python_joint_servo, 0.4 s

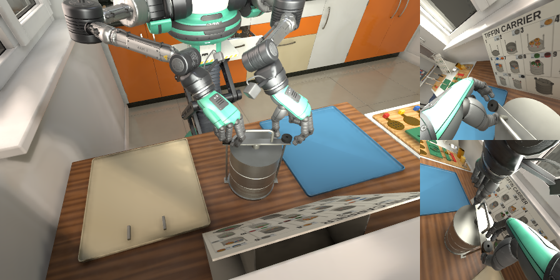R joints 107 49 -106 94 86 -45 18, 593 -149 205, 0 1 -100, 86 52 1, 34, tips 15 22 125, 24 71 126, 6 71 125, -10 41 66, -22 39 60. L joints 95 -4 -89 45 51 -91 92, 653 -1 206, 0 -1 -100, -73 -68 1, 34, tips 15 -22 124, 24 -71 125, 6 -71 126, -10 -40 66, -21 -39 59. Torso joints 255. Base. Camera 987 -325 624, -68 22 -70, 35 94 -5
right.servo_j([1.870, 0.847, -1.854, 1.635, 1.504, -0.786, 0.306])
right.gripper.move(0.034)
right.move_thumb(0.015, 0.022, 0.125)
right.move_index(0.024, 0.071, 0.126)
right.move_middle(0.006, 0.071, 0.125)
right.move_ring(-0.010, 0.041, 0.066)
right.move_little(-0.022, 0.039, 0.060)
left.servo_j([1.653, -0.073, -1.550, 0.792, 0.895, -1.592, 1.611])
left.gripper.move(0.034)
left.move_thumb(0.015, -0.022, 0.124)
left.move_index(0.024, -0.071, 0.125)
left.move_middle(0.006, -0.071, 0.126)
left.move_ring(-0.010, -0.040, 0.066)
left.move_little(-0.021, -0.039, 0.059)
torso.move(0.255)
base.move(0.000, 0.000, 0.000)

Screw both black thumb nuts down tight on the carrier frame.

right.servo_j([1.876, 0.851, -1.857, 1.645, 1.487, -0.791, 0.337])
right.gripper.move(0.022)
right.move_thumb(0.015, 0.029, 0.125)
right.move_index(0.024, 0.064, 0.126)
right.move_middle(0.006, 0.066, 0.125)
left.servo_j([1.652, -0.059, -1.554, 0.819, 0.889, -1.585, 1.608])
left.gripper.move(0.025)
left.move_thumb(0.015, -0.027, 0.124)
left.move_index(0.024, -0.067, 0.125)
left.move_middle(0.006, -0.065, 0.126)
left.move_ring(-0.010, -0.041, 0.066)
left.move_little(-0.021, -0.040, 0.059)
